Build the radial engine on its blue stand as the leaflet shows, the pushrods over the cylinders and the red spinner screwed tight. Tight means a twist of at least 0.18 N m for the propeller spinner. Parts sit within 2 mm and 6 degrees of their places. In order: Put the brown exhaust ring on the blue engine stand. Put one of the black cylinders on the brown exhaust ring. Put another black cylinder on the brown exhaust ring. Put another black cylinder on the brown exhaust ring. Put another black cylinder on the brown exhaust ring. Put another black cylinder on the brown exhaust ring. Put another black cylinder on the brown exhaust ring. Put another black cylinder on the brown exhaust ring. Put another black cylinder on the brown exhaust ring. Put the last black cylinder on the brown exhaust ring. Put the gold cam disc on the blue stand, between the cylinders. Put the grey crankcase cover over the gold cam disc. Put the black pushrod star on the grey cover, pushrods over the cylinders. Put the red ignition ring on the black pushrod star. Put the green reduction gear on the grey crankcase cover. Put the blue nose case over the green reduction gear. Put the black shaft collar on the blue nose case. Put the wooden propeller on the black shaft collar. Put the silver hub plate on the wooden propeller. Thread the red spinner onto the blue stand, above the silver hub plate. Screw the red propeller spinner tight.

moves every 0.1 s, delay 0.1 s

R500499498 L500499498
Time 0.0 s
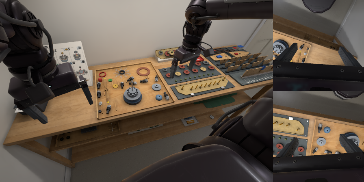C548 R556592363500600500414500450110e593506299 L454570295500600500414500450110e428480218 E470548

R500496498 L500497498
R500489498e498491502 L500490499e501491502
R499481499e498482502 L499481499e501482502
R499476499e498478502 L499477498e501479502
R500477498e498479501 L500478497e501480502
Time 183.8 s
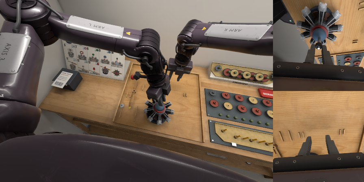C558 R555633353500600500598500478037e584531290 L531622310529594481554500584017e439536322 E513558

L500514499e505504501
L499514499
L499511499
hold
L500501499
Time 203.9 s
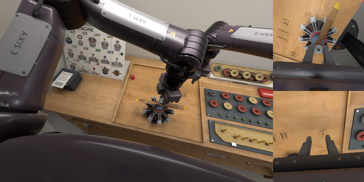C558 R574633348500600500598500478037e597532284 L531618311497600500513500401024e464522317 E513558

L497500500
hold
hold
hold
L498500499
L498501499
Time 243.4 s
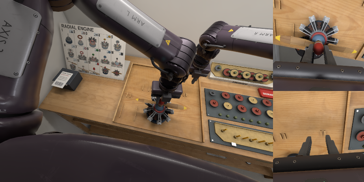C558 R574633348500600500598500478037e597532284 L530622311500600500595500470027e467509310 E513558

L499499500500553500500
L499499500501553500500e510487487
L499499500501553500500
L499499499500553500500
L499499499500553500500e506495493
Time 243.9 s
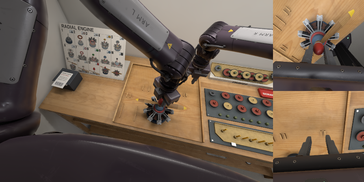C558 R574633348500600500598500478037e597532284 L529622311500600500524500403027e471502303 E513558

L499499499500553499500e502499498
L499499499500553499500e501501500
L499499499500554500500e501502501
L499499499500554500500e499504504
L499499499500553499500e501502501
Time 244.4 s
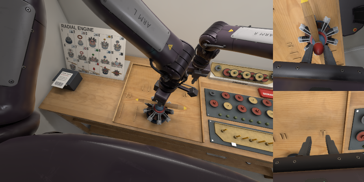C558 R574633348500600500598500478037e597532284 L529622311500600500429500429027e471501302 E513558

L499499499500553499500e502500499
L499499499500553500500
L499499499500550500500
L499499499500531499500
hold
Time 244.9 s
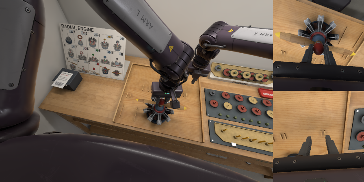C558 R574633348500600500598500478037e597532284 L529622311500600500400500509027e474499298 E513558

hold
L499499499500500500500
hold
hold
L499499499500500499510
L499499499500500499509
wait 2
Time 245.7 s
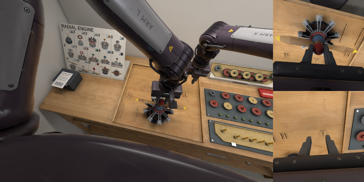C558 R574633348500600500598500478037e597532284 L529622311500600500401500510027e474499298 E513558

hold
hold
L499500499500496500500
L499500499500477500500
L499499499500457500500
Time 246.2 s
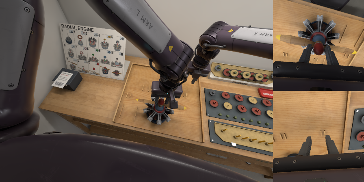C558 R574633348500600500598500478037e597532284 L530622311500600500400500495036e473500300 E513558

L498499499500449500500
L498500500500447500500
L499500499500447500500
L499499499500447500500
L499499499500447500500
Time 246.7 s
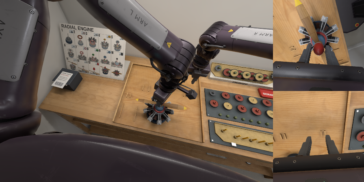C558 R574633348500600500598500478037e597532284 L530622311500600500451500413036e468507308 E513558

L499500499500447500500
L499500499500447500500e495514510
L499499499500447500500
L498499499500447500500
L498499499500446500500
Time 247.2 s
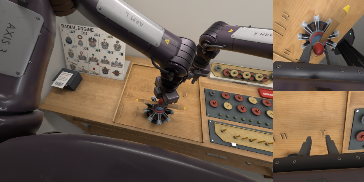C558 R574633348500600500598500478037e597532284 L529622311500600500549500413036e464515314 E513558

L499500499500447500500e497514507
L499500499500447500500
L499499499500447500500
L499499499500447500500
L499500499500447500500
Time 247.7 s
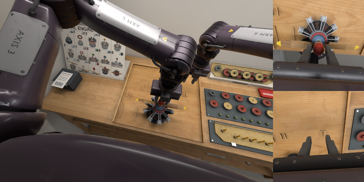C558 R574633348500600500598500478037e597532284 L529622311500600500600500497036e461523318 E513558

L499500499500446500500e499512504
L499499499500447500500e502501500
L499499499500447500500e502501500
L499499498500447500500e502502500
L499500499500447500500e501502500
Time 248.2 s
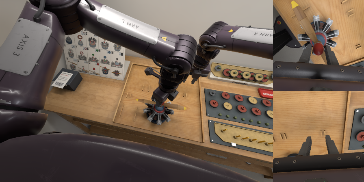C558 R574633348500600500598500478037e597532284 L529622311500600500554500584036e461526319 E513558

L499500499500447500500e502499499
L499499499500447500500e501500500
L499499499500447500500e501504501
L499500499500450500500e500500500
L499499499500469500500
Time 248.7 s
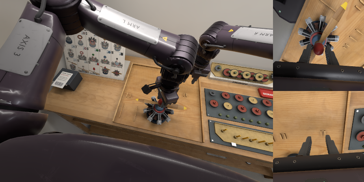C558 R574633348500600500598500478037e597532284 L530622311500600500458500591036e461526319 E513558

L499499499500490499500
hold
L498499499500500500500
L499499499
L500499499500500500476
